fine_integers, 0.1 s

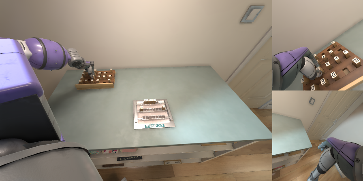R 441 -261 317, 0 0 -100, 100 0 0, 96, tips 15 -12 123, 21 106 124, 4 106 125, -13 107 122. L 325 674 57, 0 0 -100, -65 -76 0, 2, tips 15 -33 124, 16 -58 126, 7 -44 70, -10 -41 61. Base. Head 46 47. Camera 144 57 527, 47 49 -74, 72 -69 0
44070,-26080,31652,-22213,-22206,-4,9600,1497,-1204,12306,2111,10564,12424,396,10633,12533,-1254,10668,12163,32524,67429,5736,29447,-10823,-8,241,1479,-3326,12436,1638,-5775,12555,658,-4359,6980,-983,-4058,6138,0,0,0,8040,8280

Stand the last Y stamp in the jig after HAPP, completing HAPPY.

44052,-26094,31659,-22214,-22207,-7,9600,1492,-1200,12307,2112,10562,12425,393,10631,12533,-1256,10666,12164,32544,67335,8536,29427,-10886,-14,0,1627,-4177,12131,1748,-4983,12304,657,-4355,6742,-983,-4055,5973,-2,0,-4,8024,8279
